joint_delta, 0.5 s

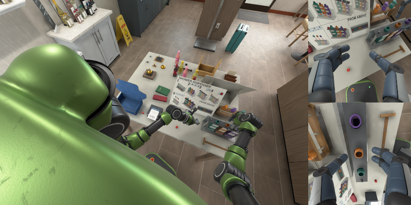R joints 0 24 68 13 -54 158, 683 -198 186, 0 -1 -100, -95 -31 0, 57, tips 0 -38 146, 12 37 146, -12 36 146. L joints -14 -12 114 44 -63 71, 518 47 259, 68 -14 -72, -18 -98 1, 47, tips 0 32 145, 12 -32 147, -12 -32 147. Torso joints 818. Base. Camera 86 44 1008, 39 33 -86, 65 -76 0

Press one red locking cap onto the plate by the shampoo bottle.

R574365760506427295501t500500500i500500500m500500500 L537567392467383651495t500498500i500503500m500503500 B500500500
